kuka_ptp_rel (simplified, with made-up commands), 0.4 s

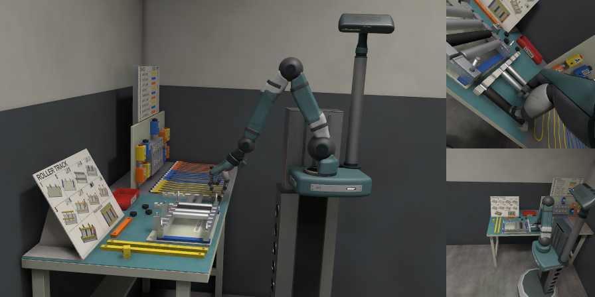R joints 104 19 140 -16 -5, -27 -411 71, -5 1 -100, -16 -99 -1, 13, tips 15 27 124, 15 67 125, 7 44 74. Torso joints 645. Base. Camera 1882 -541 628, -98 7 -19, 7 100 4

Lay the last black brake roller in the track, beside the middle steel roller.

PTP_REL {A1 -0.06, A2 1.68, A3 -0.22, A4 -1.43, A5 0.05}
GRIP(13.7)
